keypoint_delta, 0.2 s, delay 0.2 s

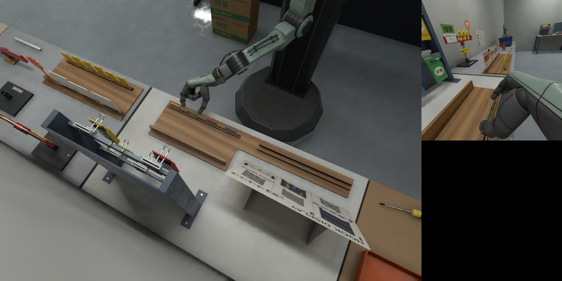R -158 930 562, -34 75 -57, -88 -4 47, 38, tips 20 17 148, 20 95 150, 8 53 90, -13 48 80. Base. Camera 997, -8 91 40, 100 8 0

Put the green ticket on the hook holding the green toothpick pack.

R506522518494464467487471473t500500500i500500500m500500500r500501500 B500500500
